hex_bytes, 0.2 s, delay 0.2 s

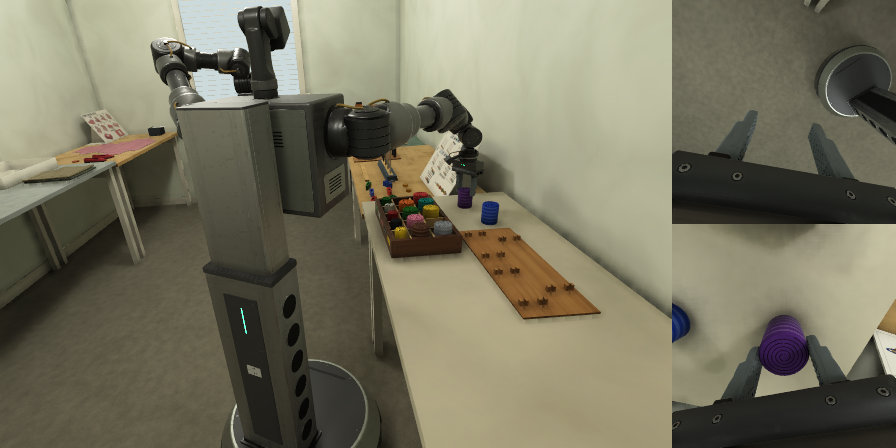R 465 507 1379, 0 100 0, -53 0 85, 53. L -340 278 1494, 0 100 0, 28 0 -96, 62. Base. Camera 571, -3 41 91, 100 7 0

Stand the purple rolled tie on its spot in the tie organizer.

84A7E16A88008008008EA800800800800800800704800800800
